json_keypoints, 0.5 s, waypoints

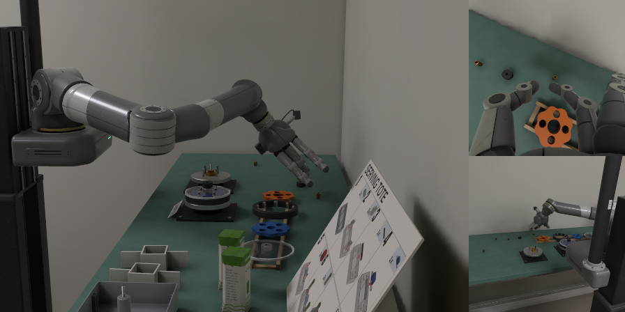R 721 133 83, 60 16 -78, 32 -95 6, 18, tips 0 -27 175, 30 120 161, 0 14 175, -30 120 161. Base. Camera 596 -1632 519, -4 98 -22, 100 4 0
{"arm": {"points": [649.3, 113.6, 176.6, 715.4, 150.3, 81.4, 727.5, 114.7, 83.6], "thumb": [0.0, -27.3, 175.0], "index": [30.3, 119.8, 161.4], "middle": [0.0, 13.7, 175.4], "ring": [-30.3, 119.8, 161.3]}, "base": [0.0, 0.0, 0.000]}

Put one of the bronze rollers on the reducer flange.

{"arm": {"points": [676.9, 114.1, 137.2, 759.7, 141.4, 51.9, 764.9, 98.4, 54.3], "thumb": [0.0, -24.5, 175.9], "index": [30.3, 124.6, 157.5], "middle": [0.0, 22.2, 178.2], "ring": [-30.3, 125.0, 157.2]}, "base": [-0.2, 0.0, 0.000]}
